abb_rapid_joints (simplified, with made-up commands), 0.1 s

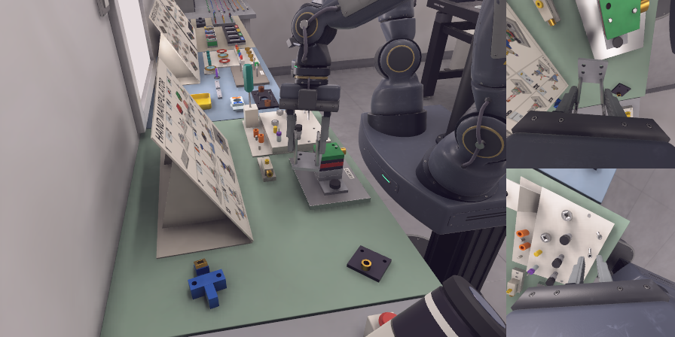R joints 18 1 19 132 -26 50 -101, 293 -238 874, 0 1 -100, -86 -51 0, 22. L joints -53 25 -29 107 -28 65 106, 406 135 940, 11 30 -95, -92 39 2, 51. Torso joints 429. Base. Camera 587 753 1323, -10 -82 -56, -99 14 -4
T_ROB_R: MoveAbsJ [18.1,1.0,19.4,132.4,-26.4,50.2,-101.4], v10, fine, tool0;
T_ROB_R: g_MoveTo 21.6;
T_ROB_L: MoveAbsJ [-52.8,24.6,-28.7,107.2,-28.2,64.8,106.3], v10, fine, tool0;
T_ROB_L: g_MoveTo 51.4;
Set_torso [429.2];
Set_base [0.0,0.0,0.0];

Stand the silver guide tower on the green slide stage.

T_ROB_R: MoveAbsJ [18.0,1.1,19.5,132.3,-26.5,50.3,-101.3], v10, fine, tool0;
T_ROB_L: MoveAbsJ [-61.3,27.2,-28.5,106.8,-23.3,72.1,124.8], v400, fine, tool0;
T_ROB_L: g_MoveTo 41.7;
